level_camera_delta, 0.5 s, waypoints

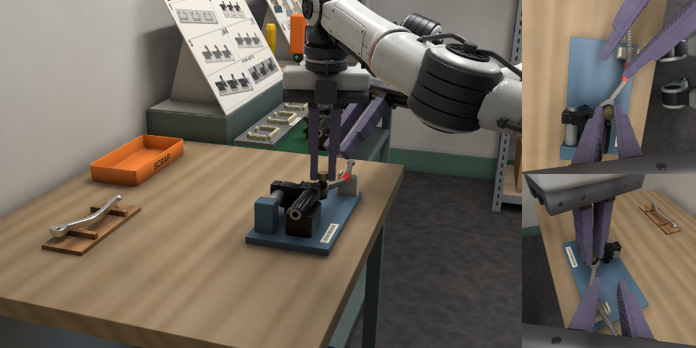R 133 353 1077, -58 67 -47, -63 0 78, 26. L 98 368 1000, 0 100 0, 100 0 -8, 16. Base. Camera 455, 0 35 94, 100 0 0

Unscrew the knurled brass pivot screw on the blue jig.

R500500500 L500501499500374500492 B500500500
